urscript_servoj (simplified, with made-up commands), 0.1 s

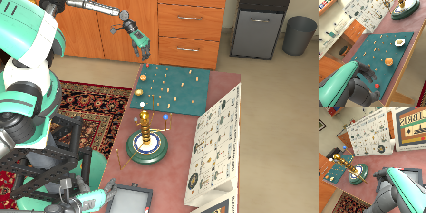R joints 107 134 -107 127 -45 59 -172, 295 -336 924, -8 88 -48, 96 -5 -27, 96, tips 15 -12 123, 21 106 124, 4 106 125, -13 107 122, -28 104 102. L joints 40 96 -45 102 122 -45 -52, 462 416 836, 1 0 -100, -72 70 -1, 27, tips 15 -26 124, 24 -68 126, 6 -68 125, -10 -41 66, -21 -39 59. Torso joints 189. Base. Camera 493 -869 1869, 3 67 -74, 100 -7 -2
right: servoj([1.8684, 2.3305, -1.8601, 2.2252, -0.7841, 1.0260, -3.0093])
right: rq_move(0)
right: set_thumb([0.015, -0.012, 0.123])
right: set_index([0.021, 0.106, 0.124])
right: set_middle([0.004, 0.106, 0.125])
right: set_ring([-0.013, 0.107, 0.122])
right: set_little([-0.028, 0.104, 0.102])
left: servoj([0.7043, 1.6691, -0.7903, 1.7745, 2.1220, -0.7935, -0.9135])
left: rq_move(184)
left: set_thumb([0.015, -0.026, 0.124])
left: set_index([0.024, -0.068, 0.126])
left: set_middle([0.006, -0.068, 0.125])
left: set_ring([-0.010, -0.041, 0.066])
left: set_little([-0.021, -0.039, 0.059])
set_torso([0.189])
set_base([0.000, 0.000, 0.0000])

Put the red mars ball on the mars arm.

right: servoj([1.8684, 2.3316, -1.8600, 2.2252, -0.7837, 1.0269, -3.0103])
left: servoj([0.6938, 1.6329, -0.7959, 1.7401, 2.1033, -0.7900, -0.9303])
left: rq_move(185)
left: set_ring([-0.010, -0.040, 0.065])
left: set_little([-0.022, -0.039, 0.059])
set_base([0.000, 0.000, -0.0002])
